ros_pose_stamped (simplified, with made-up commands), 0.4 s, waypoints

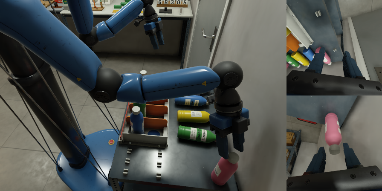R 659 -273 1038, 24 -42 -88, 87 50 0, 46. L 417 302 1051, 32 -18 -93, 47 88 -1, 46. Base. Camera 442 -555 1517, -9 71 -70, 99 12 -2
right_pose: {position: {x: 0.6589, y: -0.2728, z: 1.0383}, orientation: {x: 0.485, y: 0.839, z: -0.126, w: 0.213}}
right_gripper: {position: 0.0455}
left_pose: {position: {x: 0.4167, y: 0.3021, z: 1.0511}, orientation: {x: 0.239, y: 0.953, z: -0.049, w: 0.182}}
left_gripper: {position: 0.0460}
base: {forward: 0.0000, left: 0.0000, turn_left: 0.000}

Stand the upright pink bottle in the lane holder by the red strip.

right_pose: {position: {x: 0.6678, y: -0.2874, z: 1.0226}, orientation: {x: 0.485, y: 0.839, z: -0.125, w: 0.214}}
right_gripper: {position: 0.0325}
left_pose: {position: {x: 0.4167, y: 0.3019, z: 1.0514}, orientation: {x: 0.239, y: 0.953, z: -0.049, w: 0.182}}
base: {forward: 0.0001, left: 0.0000, turn_left: 0.000}
